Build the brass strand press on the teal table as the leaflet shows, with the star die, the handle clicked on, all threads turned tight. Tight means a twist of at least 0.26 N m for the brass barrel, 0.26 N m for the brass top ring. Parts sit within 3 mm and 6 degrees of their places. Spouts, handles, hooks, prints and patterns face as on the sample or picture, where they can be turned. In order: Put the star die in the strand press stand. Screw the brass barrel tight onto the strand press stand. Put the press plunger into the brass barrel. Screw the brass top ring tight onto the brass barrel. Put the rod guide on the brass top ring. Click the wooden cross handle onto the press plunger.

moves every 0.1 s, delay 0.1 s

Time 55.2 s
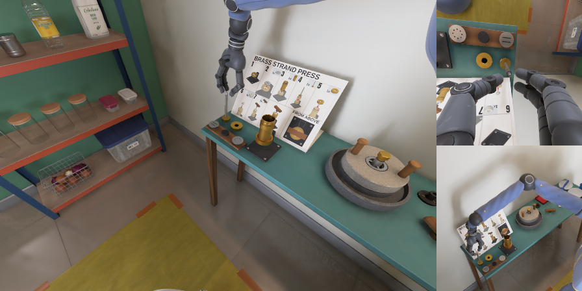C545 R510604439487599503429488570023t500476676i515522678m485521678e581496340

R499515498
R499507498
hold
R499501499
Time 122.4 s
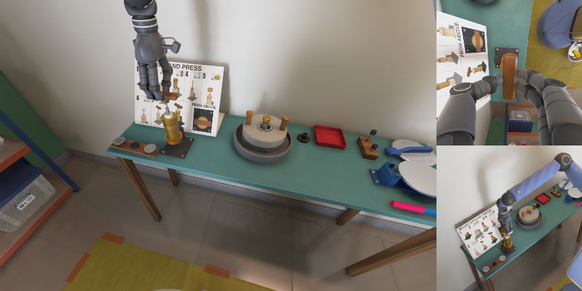C545 R454577386500600500474500403022t500477675i515521678m485522678e547468325

R502501499
R503501498
hold
hold
hold
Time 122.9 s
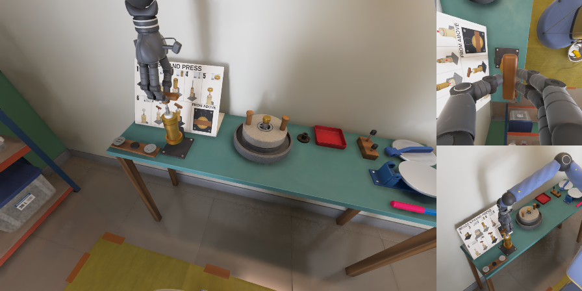C545 R454577386500600500474500403022t500477675i515521678m485522678e548468325

R500503499
R499505499
R499505499
hold
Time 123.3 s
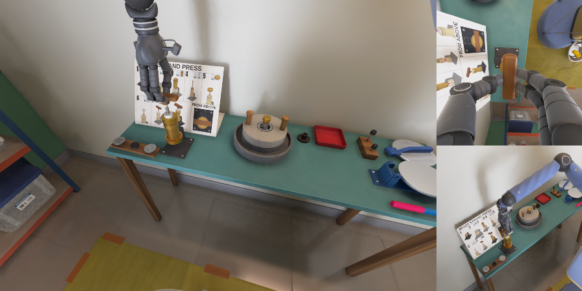C545 R454578386500600500474500403022t500477675i515521678m485522678e547469326

hold
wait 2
R502502499
R502504499500500501500
R502506498
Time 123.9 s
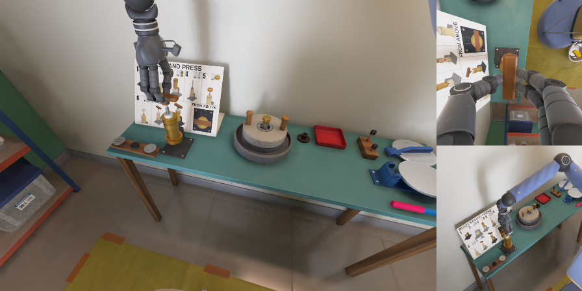C545 R454579387500600500474500403022t500477675i515521678m485522678e547469326

R501506498
R500504498
Rt500526489m500478491
hold
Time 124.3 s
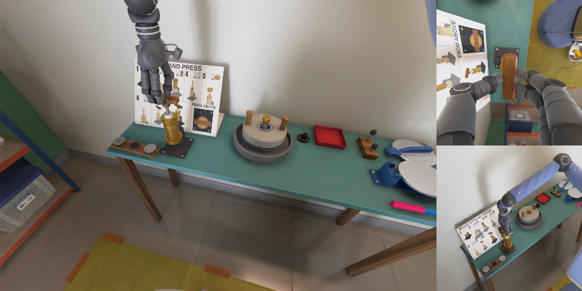C545 R454580387499600500474500403022t500477675i515521678m485522678e548471327

hold
R501504498
R501508498
R501509499
R501507499
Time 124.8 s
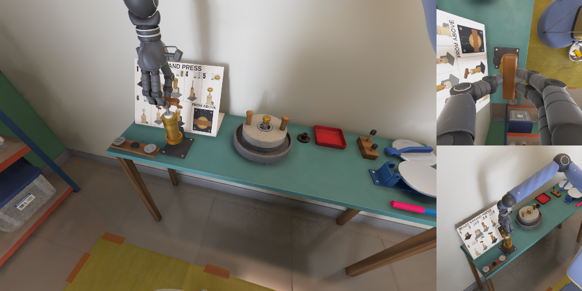C545 R454582386499600500474499403022t500477675i515521678m485522678e549472328

R501508498
R501510499
hold
R501510498t500527488i500479492m500480492
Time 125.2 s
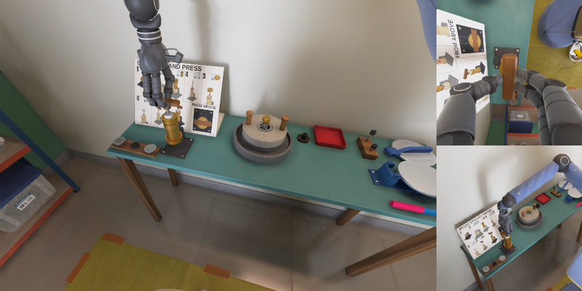C545 R454583387499600500474500403021t500477676i515521677m485521677e549473329

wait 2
R501506498
R501502498
R500498498
R500496498
